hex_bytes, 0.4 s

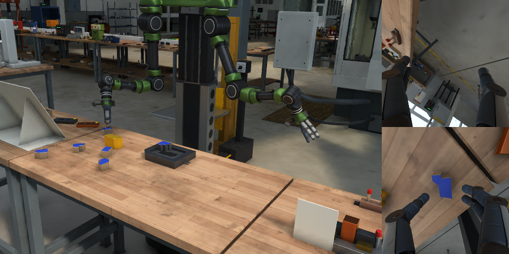R -474 655 2011, -1 100 2, -21 -2 98, 63, tips 0 -41 146, 12 40 146, -12 40 147. L 603 595 1650, 46 77 -45, 10 46 88, 126, tips 0 75 145, 12 -74 147, -12 -74 147. Base. Camera 1621, 1 32 95, 100 -2 0

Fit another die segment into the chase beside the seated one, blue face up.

8027F982E8008008008248008198008007E48008007DE800800800800800800800000800800800800800800800800800800800800
